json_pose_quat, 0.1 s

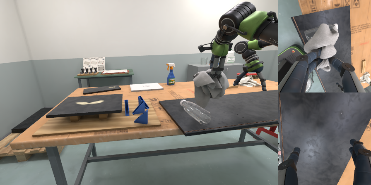R 658 -179 132, 0 0 -100, 100 0 0, 126, tips 0 -75 146, 12 74 147, -12 74 147. L 654 197 252, 23 -15 -96, 76 -60 27, 0, tips 0 6 146, 12 -6 147, -12 -6 147. Base. Camera 275 771 367, 85 -43 -31, -47 -88 -3
{"right": {"position": [0.658, -0.179, 0.132], "rotation": [0.001, -0.707, -0.707, 0.001], "gripper": 0.126, "thumb": [0.000, -0.075, 0.146], "index": [0.012, 0.074, 0.147], "middle": [-0.012, 0.074, 0.147]}, "left": {"position": [0.654, 0.197, 0.252], "rotation": [0.118, 0.891, 0.433, 0.069], "gripper": 0.000, "thumb": [0.000, 0.006, 0.146], "index": [0.012, -0.006, 0.147], "middle": [-0.012, -0.006, 0.147]}, "base": [0.000, 0.000, 0.000]}

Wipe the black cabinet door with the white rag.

{"right": {"position": [0.659, -0.179, 0.132]}, "left": {"position": [0.626, 0.263, 0.263], "rotation": [0.118, 0.864, 0.485, 0.064], "thumb": [0.000, -0.025, 0.125], "index": [0.012, 0.018, 0.133], "middle": [-0.012, 0.018, 0.133]}}
